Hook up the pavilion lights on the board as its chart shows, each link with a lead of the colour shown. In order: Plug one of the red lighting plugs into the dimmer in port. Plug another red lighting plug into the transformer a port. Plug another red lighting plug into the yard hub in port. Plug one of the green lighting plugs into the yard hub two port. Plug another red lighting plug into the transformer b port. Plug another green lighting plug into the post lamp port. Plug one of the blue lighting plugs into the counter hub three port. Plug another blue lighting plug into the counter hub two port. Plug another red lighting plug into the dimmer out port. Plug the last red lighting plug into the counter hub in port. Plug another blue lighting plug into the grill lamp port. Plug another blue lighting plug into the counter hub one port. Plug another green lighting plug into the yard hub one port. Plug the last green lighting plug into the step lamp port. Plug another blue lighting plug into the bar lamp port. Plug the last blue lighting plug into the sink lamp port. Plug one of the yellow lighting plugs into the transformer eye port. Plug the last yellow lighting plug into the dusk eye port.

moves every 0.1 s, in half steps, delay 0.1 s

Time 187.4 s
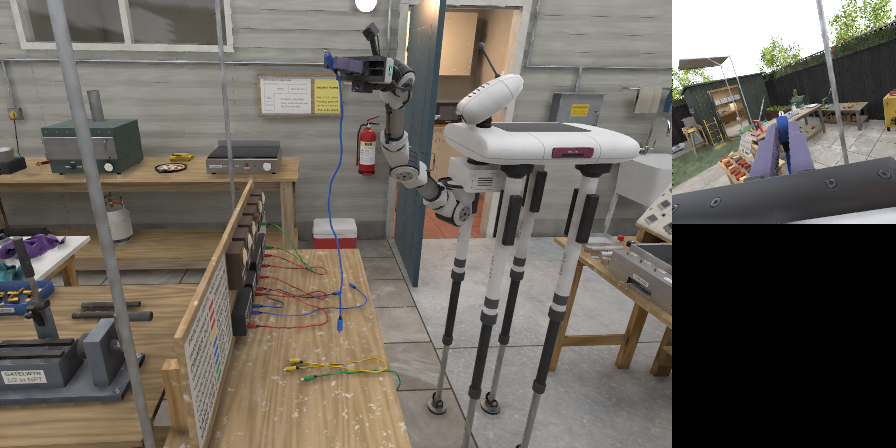C521 R495499460434488426425500566013e553571563

hold
hold
hold
hold
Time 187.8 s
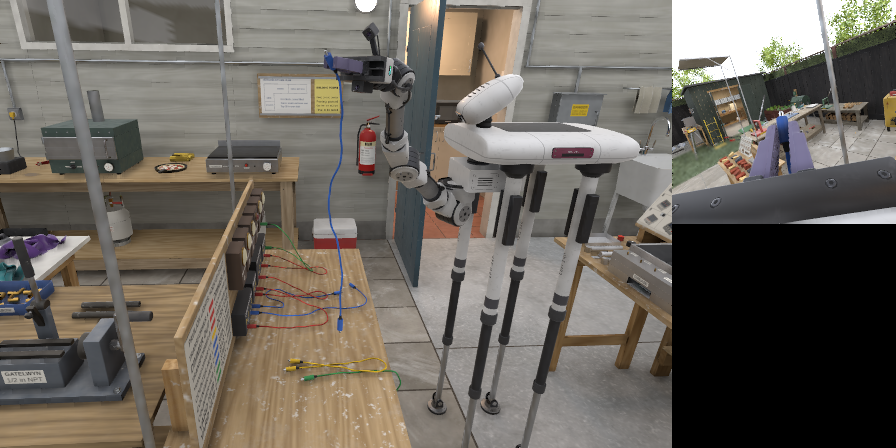C521 R495499460434488426425500566013e553571563

hold
hold
hold
hold
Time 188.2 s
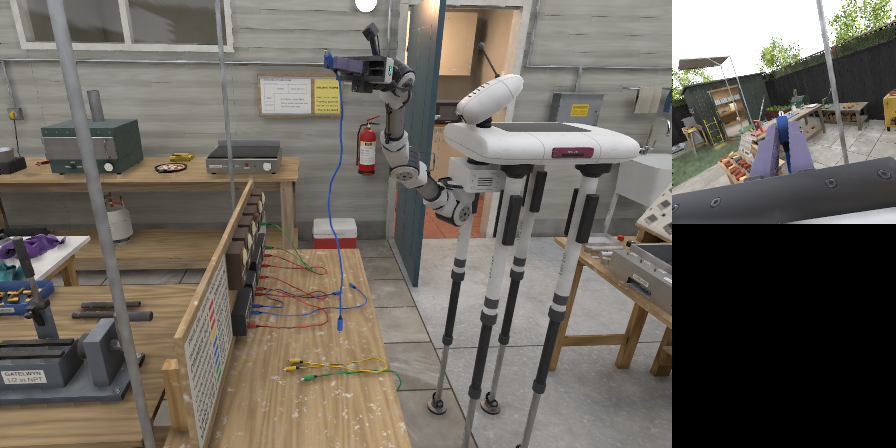C521 R495499460434488426425500566013e553571563

hold
hold
hold
hold
